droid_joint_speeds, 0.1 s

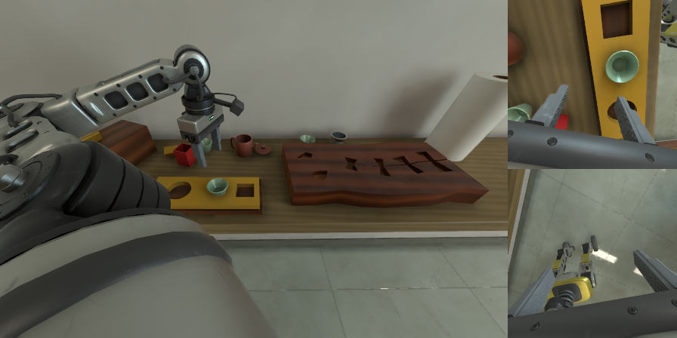R joints -12 139 47 97 143 -104 41, 328 -236 378, 0 0 -100, 0 -100 0, 110. L joints 113 108 -98 126 -87 105 -42, 252 438 113, 0 0 -100, -88 -48 0, 65. Torso joints 481. Base. Head 50 41. Camera 94 64 401, 48 58 -66, 77 -64 0

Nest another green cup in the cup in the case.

[0.01, -0.01, 0.00, 0.01, 0.00, 0.00, 0.00, 0.00, -0.14, -0.18, 0.10, -0.91, -0.13, -0.02, -0.22, 0.29, 0.000, 0.000, 0.000, 0.00, 0.00, 0.00]
